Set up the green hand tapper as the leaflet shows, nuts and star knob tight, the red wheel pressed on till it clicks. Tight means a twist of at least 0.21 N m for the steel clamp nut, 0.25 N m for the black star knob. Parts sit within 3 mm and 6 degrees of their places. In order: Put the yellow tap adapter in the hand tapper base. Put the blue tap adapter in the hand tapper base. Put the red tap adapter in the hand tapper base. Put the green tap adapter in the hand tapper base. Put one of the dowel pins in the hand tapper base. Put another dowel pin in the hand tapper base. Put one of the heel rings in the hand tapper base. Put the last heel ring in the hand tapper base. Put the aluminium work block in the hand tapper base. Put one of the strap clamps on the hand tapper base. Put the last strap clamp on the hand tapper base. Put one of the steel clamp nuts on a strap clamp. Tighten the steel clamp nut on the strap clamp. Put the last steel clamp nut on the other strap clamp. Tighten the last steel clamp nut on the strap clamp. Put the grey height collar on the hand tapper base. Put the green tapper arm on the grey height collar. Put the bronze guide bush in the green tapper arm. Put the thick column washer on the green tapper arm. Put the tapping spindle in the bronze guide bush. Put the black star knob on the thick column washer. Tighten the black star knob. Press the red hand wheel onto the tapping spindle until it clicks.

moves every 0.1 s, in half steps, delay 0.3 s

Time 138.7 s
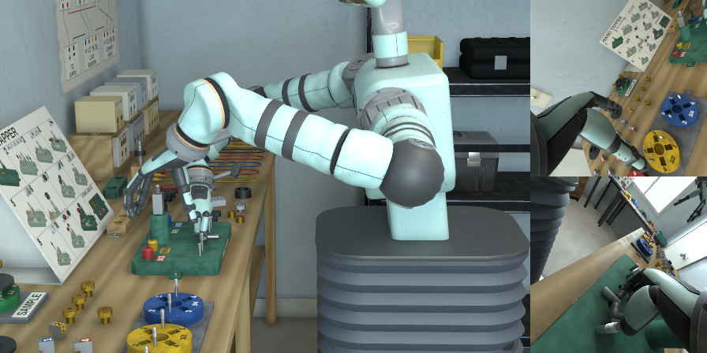C515 R463651683500600500498500400001t515528590i516546591m505537555e491596772 L458600568500600500592500460081t513510603i519411604m504410605e546577539

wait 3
R502492502 Lt500495501i500508501m500506500
R502484502 Lt500489501i500514501m500511500
R502480500 Lt500489501i500514501m500512500
R504480501 Lt500487500i500511500m500512500
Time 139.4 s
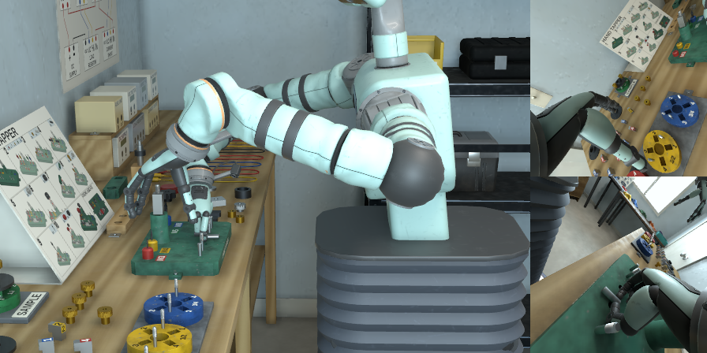C515 R463650683500600500497500400001t515528590i516547591m505537555e491595772 L458600568500600500592500460081t513510604i520413605m506411605e546577539

R504480503 Lt500489500i500511500m500512500
R502478502 Lt500488500i500511500m500512500
R502474500 Lt500487500i500511500m500512500
R502470500500502500500 Lt500489500i500505500m500511500
